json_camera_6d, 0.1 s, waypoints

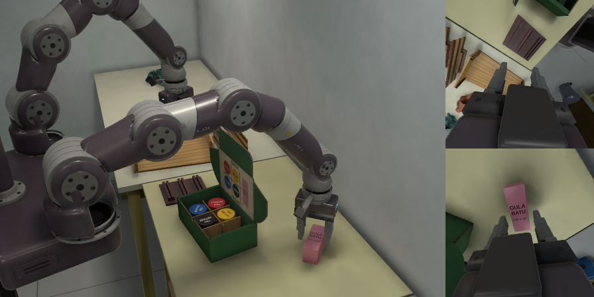R 230 219 1182, 5 86 51, 92 16 -36, 56. L -131 -62 1416, 4 88 47, -74 34 -58, 53. Base. Camera 821, -4 -88 -47
{"right": {"position": [0.230, 0.219, 1.182], "rotation": [0.388, -0.492, 0.779, 0.920, 0.157, -0.359], "gripper": 0.056}, "left": {"position": [-0.131, -0.062, 1.416], "rotation": [0.668, 0.325, -0.669, -0.743, 0.336, -0.579], "gripper": 0.053}, "base": [0.000, 0.000, 0.000]}

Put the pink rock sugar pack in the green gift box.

{"right": {"position": [0.230, 0.227, 1.186], "rotation": [0.377, -0.493, 0.784, 0.924, 0.149, -0.351], "gripper": 0.056}, "left": {"position": [-0.131, -0.063, 1.415], "rotation": [0.668, 0.325, -0.669, -0.743, 0.336, -0.579], "gripper": 0.053}, "base": [0.000, 0.000, 0.000]}
